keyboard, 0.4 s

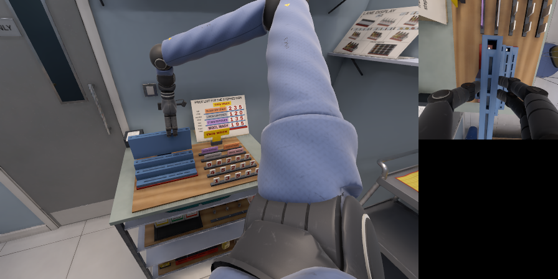R -198 425 716, -4 100 -3, 30 -1 -95, 28, tips 0 -24 176, 15 26 177, -15 26 178. Base. Head -51 33. Camera 1515, 0 56 83, 100 0 0

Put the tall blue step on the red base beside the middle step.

> f48 x15
